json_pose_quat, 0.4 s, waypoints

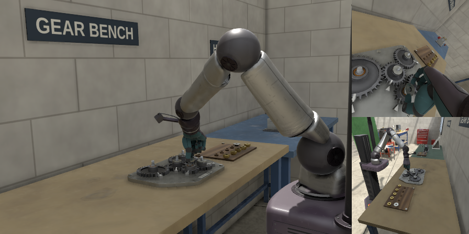R 522 -65 907, 0 0 -100, 42 -91 0, 17, tips 17 24 107, 17 67 108, 6 45 64, -10 41 58, -22 42 52. Base. Camera -191 924 1241, 61 -78 -14, -79 -61 -3
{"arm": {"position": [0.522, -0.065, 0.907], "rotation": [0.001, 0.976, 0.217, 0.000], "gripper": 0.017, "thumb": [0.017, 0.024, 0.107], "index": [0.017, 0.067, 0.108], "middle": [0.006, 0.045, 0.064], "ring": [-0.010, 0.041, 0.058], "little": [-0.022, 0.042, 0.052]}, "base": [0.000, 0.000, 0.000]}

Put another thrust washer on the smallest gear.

{"arm": {"position": [0.521, -0.065, 0.904], "gripper": 0.002, "thumb": [0.018, 0.027, 0.106], "index": [0.018, 0.063, 0.106], "middle": [0.006, 0.045, 0.065], "little": [-0.021, 0.041, 0.052]}}
